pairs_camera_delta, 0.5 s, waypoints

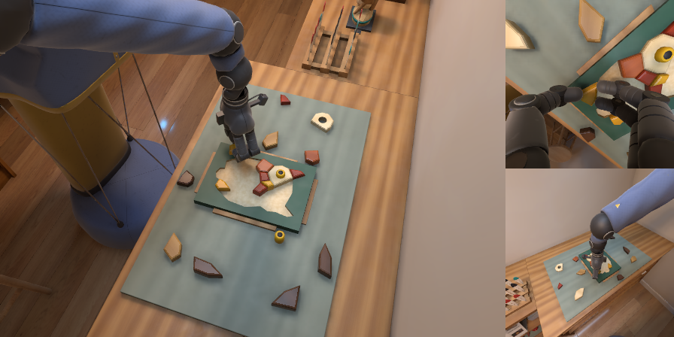R -40 -58 1039, 0 55 83, 46 74 -49, 20, tips 0 -22 159, 15 20 160, -15 20 160. Base. Camera 893, 0 -56 -83

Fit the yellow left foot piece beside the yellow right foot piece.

position x=-7 y=+33 z=-5 rotation rx=-0.1 ry=+3.0 rz=+5.1 grip=-15 thumb thumb_x=+0 thumb_y=+7 thumb_z=-4 index index_x=+0 index_y=-5 index_z=-2 middle middle_x=+0 middle_y=-6 middle_z=-3 | base forward=+0 left=+0 turn_left=+0.0
